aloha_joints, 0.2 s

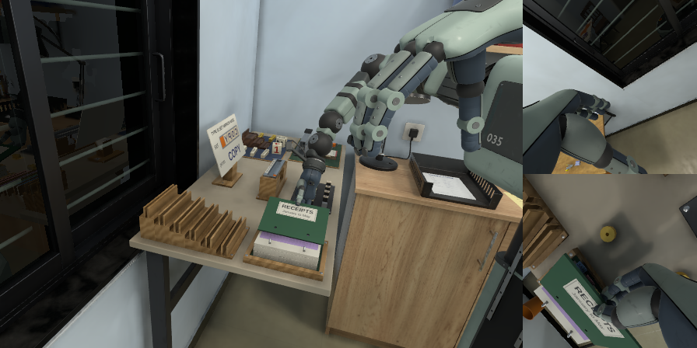R joints 105 78 33 111 12 -13 49, 417 -259 902, 41 90 -17, 2 -19 -98, 0, tips 13 33 104, 18 45 105, 3 45 104, -11 43 102. L joints 154 44 55 108 70 -14 -30, 492 241 1245, 0 0 -100, -100 0 0, 81, tips 13 10 103, 18 -89 104, 3 -89 105, -11 -90 102. Torso joints 805. Base. Camera 661 472 1315, -17 -90 -40, -98 15 8
[2.694, 0.776, 0.965, 1.882, 1.224, -0.240, -0.525, 1.00, 0.013, 0.010, 0.103, 0.018, -0.089, 0.104, 0.003, -0.089, 0.105, -0.011, -0.090, 0.102, 1.829, 1.367, 0.574, 1.946, 0.213, -0.226, 0.852, 0.00, 0.013, 0.033, 0.104, 0.018, 0.045, 0.105, 0.003, 0.045, 0.104, -0.011, 0.043, 0.102, 0.805, 0.000, 0.000, 0.000]

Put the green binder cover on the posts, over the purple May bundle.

[2.694, 0.776, 0.965, 1.882, 1.224, -0.240, -0.525, 1.00, 0.013, 0.010, 0.103, 0.018, -0.089, 0.104, 0.003, -0.089, 0.105, -0.011, -0.090, 0.102, 1.767, 1.345, 0.585, 1.940, 0.100, -0.242, 0.884, 0.01, 0.013, 0.050, 0.097, 0.017, 0.035, 0.101, 0.004, 0.042, 0.104, -0.010, 0.042, 0.101, 0.805, 0.000, 0.000, 0.000]
